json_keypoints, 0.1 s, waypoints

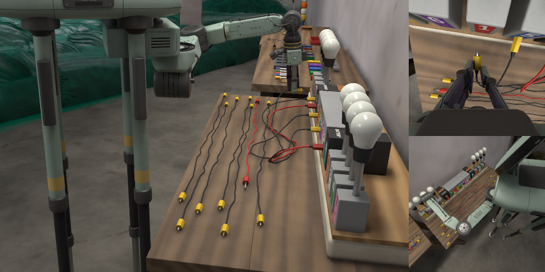R 725 186 110, 11 -3 -99, -28 -96 0, 14. Base. Camera -55 -1389 588, 25 90 -37, 97 -26 2
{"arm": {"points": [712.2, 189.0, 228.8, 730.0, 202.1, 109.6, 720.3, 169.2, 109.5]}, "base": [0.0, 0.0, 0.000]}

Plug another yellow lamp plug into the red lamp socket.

{"arm": {"points": [721.4, 185.3, 222.8, 737.7, 190.1, 103.6, 730.3, 171.5, 103.5]}, "base": [-0.2, 0.1, 0.000]}
